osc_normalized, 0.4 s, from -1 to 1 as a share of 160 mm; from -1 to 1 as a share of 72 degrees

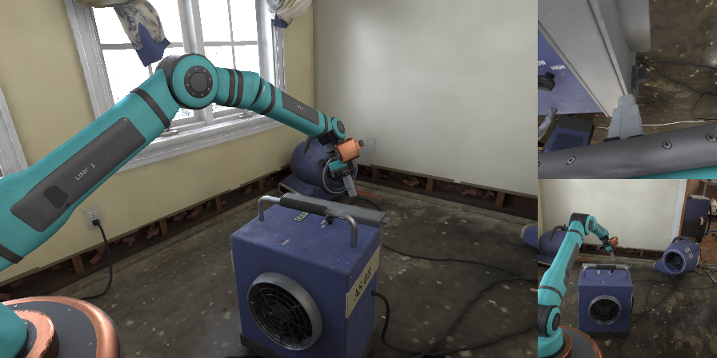R 1059 -215 529, -8 -46 -88, 97 15 -17, 0. Camera 148 -731 983, 66 66 -35, 69 -72 -6

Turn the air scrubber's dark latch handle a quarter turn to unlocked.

[0.022, 0.001, -0.018, -0.011, -0.004, -0.020, 1.00]
